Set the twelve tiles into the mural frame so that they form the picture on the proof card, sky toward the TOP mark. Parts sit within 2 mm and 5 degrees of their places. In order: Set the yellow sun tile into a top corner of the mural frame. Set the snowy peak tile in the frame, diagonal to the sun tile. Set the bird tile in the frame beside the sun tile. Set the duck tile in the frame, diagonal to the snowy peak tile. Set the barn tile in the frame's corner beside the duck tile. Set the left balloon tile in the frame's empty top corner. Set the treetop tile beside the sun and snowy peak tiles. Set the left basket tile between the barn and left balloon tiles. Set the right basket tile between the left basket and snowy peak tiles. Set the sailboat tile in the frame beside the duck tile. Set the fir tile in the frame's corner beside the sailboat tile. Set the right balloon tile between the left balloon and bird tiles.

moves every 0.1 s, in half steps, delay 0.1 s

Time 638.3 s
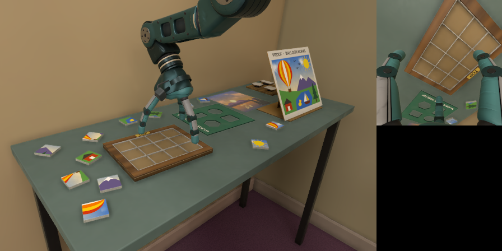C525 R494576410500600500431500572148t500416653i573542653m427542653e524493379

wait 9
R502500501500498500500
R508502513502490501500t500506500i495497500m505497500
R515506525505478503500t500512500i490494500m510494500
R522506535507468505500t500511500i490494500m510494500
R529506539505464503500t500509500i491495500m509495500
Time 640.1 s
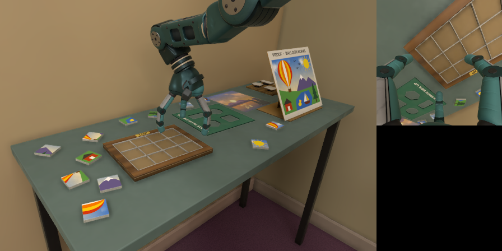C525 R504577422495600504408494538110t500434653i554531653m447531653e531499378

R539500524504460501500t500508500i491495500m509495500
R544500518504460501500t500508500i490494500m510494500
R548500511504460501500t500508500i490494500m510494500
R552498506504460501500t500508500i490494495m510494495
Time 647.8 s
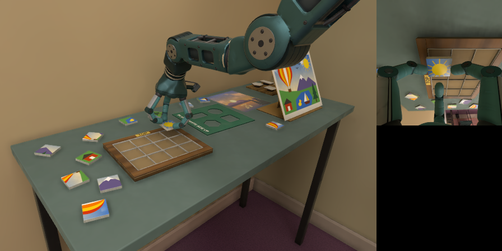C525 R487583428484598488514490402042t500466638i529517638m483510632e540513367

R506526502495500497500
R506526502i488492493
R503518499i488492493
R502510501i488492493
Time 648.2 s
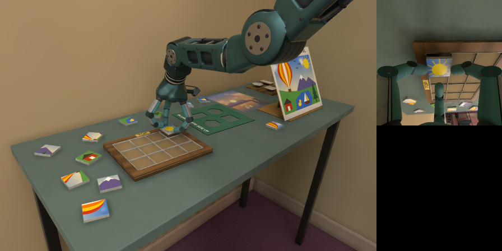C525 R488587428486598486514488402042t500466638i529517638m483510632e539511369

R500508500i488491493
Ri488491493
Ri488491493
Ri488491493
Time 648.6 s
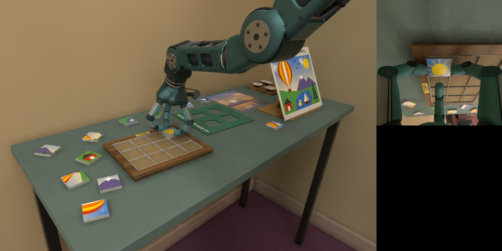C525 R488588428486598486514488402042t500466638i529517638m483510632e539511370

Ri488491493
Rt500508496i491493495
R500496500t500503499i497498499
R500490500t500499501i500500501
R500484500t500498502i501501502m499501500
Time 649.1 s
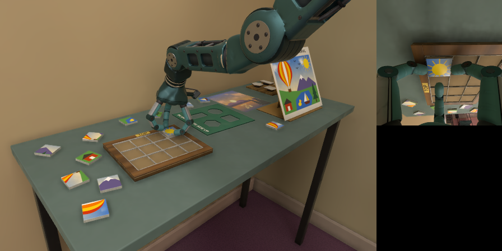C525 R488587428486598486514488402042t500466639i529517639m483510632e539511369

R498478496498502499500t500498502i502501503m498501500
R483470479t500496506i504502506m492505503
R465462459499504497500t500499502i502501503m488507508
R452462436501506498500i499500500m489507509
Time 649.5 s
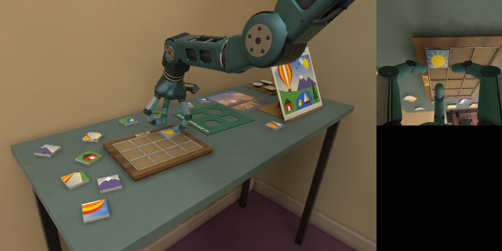C525 R485582424486598486512487402052t500462643i533519644m477514636e539513366

R445464418500508500500i499499498
R445478407500510500500m496502503
R446488402500510500500
R448498399500510500500
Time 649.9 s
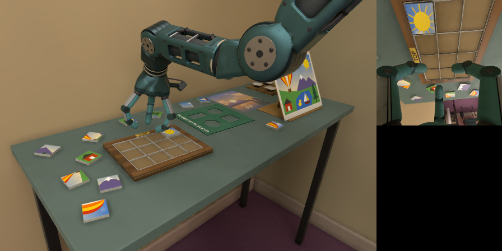C525 R473576403486598488505488401056t500464642i531518642m469518642e536516356

R450500400499510502500
R453504399499510502500
R453506399500508500500
R455516399502508501500
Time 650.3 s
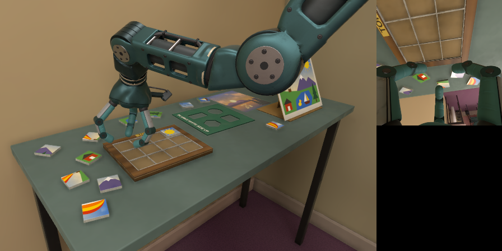C525 R464577385484598489499489401056t500464642i531518642m469518642e533518346

R461528405502508501500
R471534419501506503500
R480530438501504503500
R489520466
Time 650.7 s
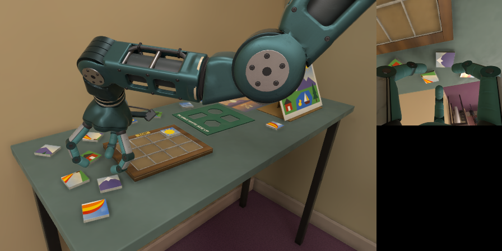C525 R457584367482598491494490401056t500464642i531518642m469518642e530518339

R496508488500502500500
hold
hold
R503516502
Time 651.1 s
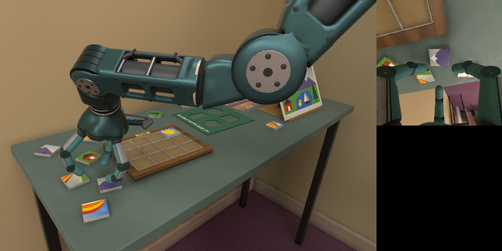C525 R457584366482598492493490401056t500464642i531518642m469518642e529517338

R508530503
R507532500
R503524499
R500516500
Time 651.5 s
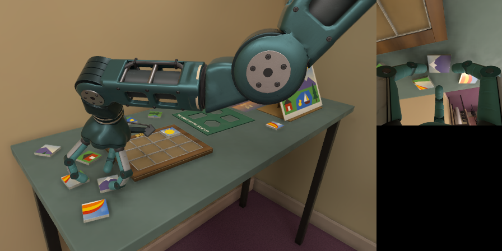C525 R458590367482598491493490401056t500464642i531518642m469518642e529517338

R500510500
hold
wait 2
R500502500t500505495i496498495m504498495
Rt500506494m504498494
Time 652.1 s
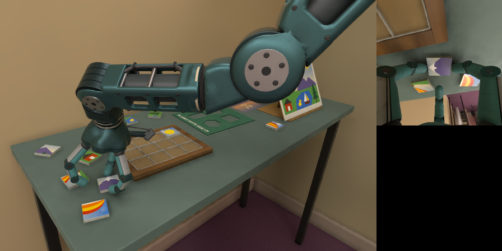C525 R458591367482598491493490401056t500464642i531518642m469518642e529517338

R500502500i496498495
Rt500501500i501500500m503498498
Rt500499503i496498499m502499500
Rt500503502i492495498m506497499
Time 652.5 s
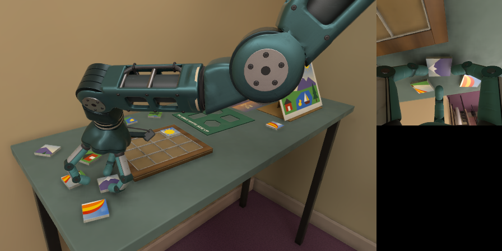C525 R458592367482598491493490401049t500467638i530517638m474515636e529517338

R502494501t500507499i488493495m508496497
R502486501i490494495
R500478500t500511492i489493493m506496495
R501472503500498500500t500512491m503498497
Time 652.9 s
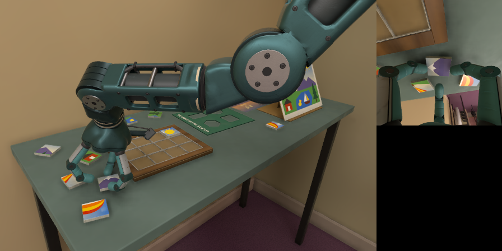C525 R458589367482598492493490401043t500465641i528516638m481511633e530517338

R508464520500496500500t500511492
R518460544500494500500m500500501
R531458565500492500500
R540462576498490499500
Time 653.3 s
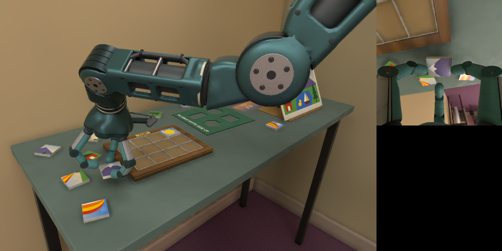C525 R460582372482598491497490401042t500466638i529517638m483510632e533519341

R548470582498490499500
R553484585500490500500
R556496585500490500500
R557504583500488500500
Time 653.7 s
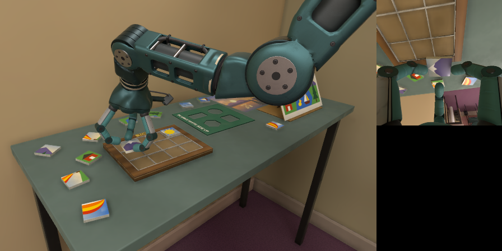C525 R470577389483598489504489401042t500466638i529517638m483510633e539521347

R558514578502488501500
R557522576502490501500
R551524564502492501500
R539522549500492500500
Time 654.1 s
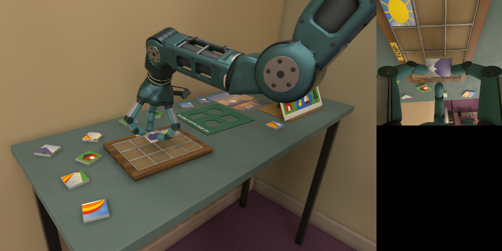C525 R483581407484598488512490401042t500466638i529517638m483510633e544521353

R522514525
hold
R500500500
hold
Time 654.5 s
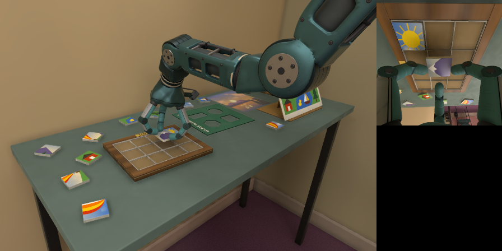C525 R486583410484598487515489402042t500466638i529517638m483510633e545521355

R500502500
R500514500501502498500
R500524500502502497500
R500524500
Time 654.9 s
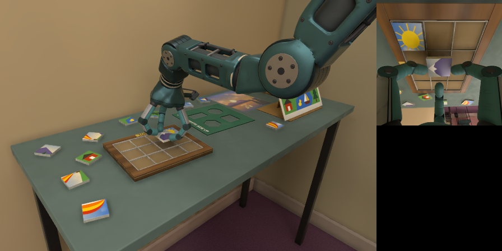C525 R486585410485598488514490401042t500466638i529517638m483510633e545521355

R500518500501500498500
R500512500
R499508502
hold
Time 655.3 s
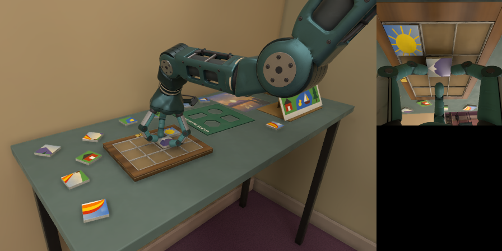C525 R486588410486598488514490401042t500466638i529517638m483510633e544520355

R500500500
hold
hold
R500496500t500508496i491494496
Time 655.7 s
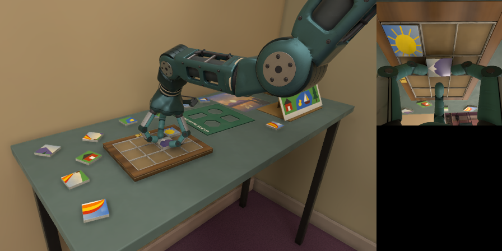C525 R486589410486598488513490401042t500466638i529517638m483510633e544520355

R500490500t500503499i497498499
R500484500t500499501i500500501
R500478500t500498502i501501502m499501500
R498462499500498500500t500498502i502501503m498501500
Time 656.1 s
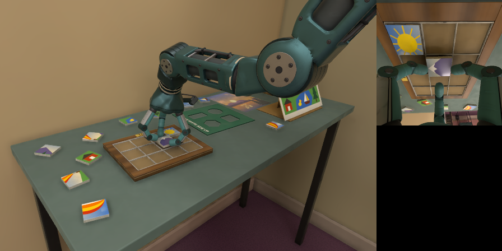C525 R486586410486598488513490401042t500466639i529517639m483510633e544521355

R499450497498496499500t500496506i504502506m491505503
R504450491499490502500t500499502i502501503m488507508
R509462487499488502500i500500501m489506508
R508480488499490502500i499499499m493504506
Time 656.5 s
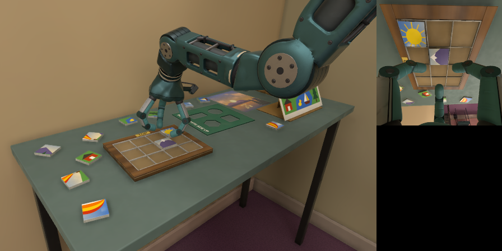C525 R486577409486598488518490402054t500463643i533519644m474515638e546522353

R503492495
hold
hold
Ri500500499
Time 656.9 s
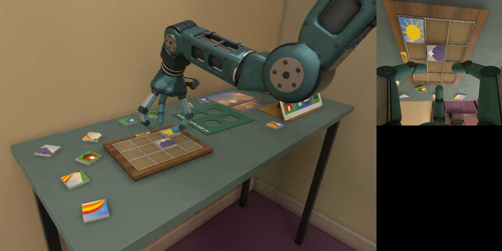C525 R487575408486598487521490403056t500464642i532518643m469518642e547522353

B506500495
B517500485
B531499473
R494504508 B543499462
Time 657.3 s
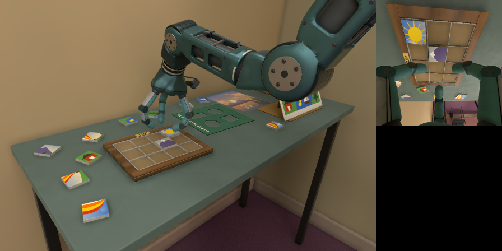C525 R487574412485598487519490402056t500464642i532518642m469518642e544522359

R495506511 B552498455
B560497448
B565497443
B568496442
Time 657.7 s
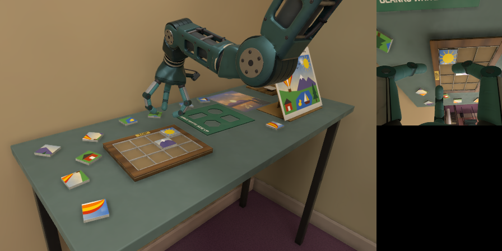C525 R487575448484598490503490401056t500464642i532518642m469518642e536522383

B567496442
B565496444
B559497450
B552498456
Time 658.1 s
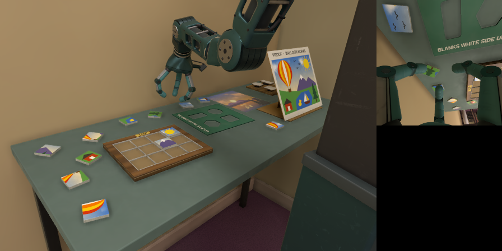C525 R493575480482598492489490401056t500464642i532518642m469518642e531522412

B542498465
B531499474
R501496494 B518499485
R499496494
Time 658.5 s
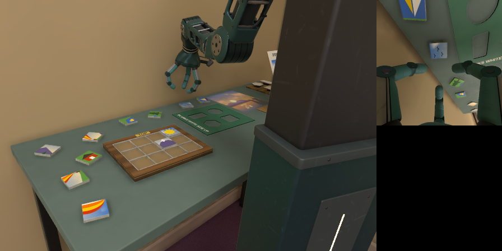C525 R499576501481598493479489403056t500464642i532518642m469518642e530522426

hold
hold
hold
hold
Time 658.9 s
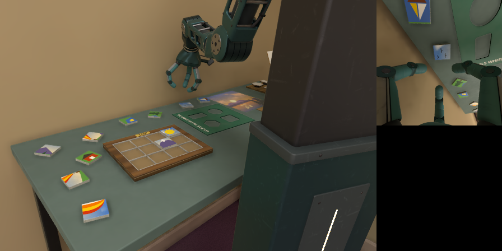C525 R499575500481598494479490403056t500464642i532518642m469518642e530522426

hold
hold
hold
hold
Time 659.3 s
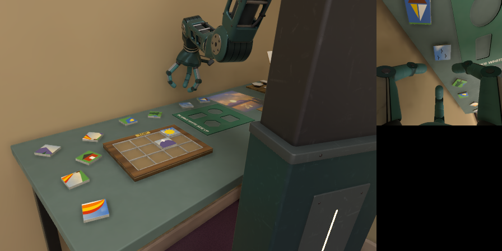C525 R499575501481598494479490403056t500464642i532518642m469518642e530522426

R499514494500494500500
R495532491502488500500
R495544491502488502500
R499544492500492502500
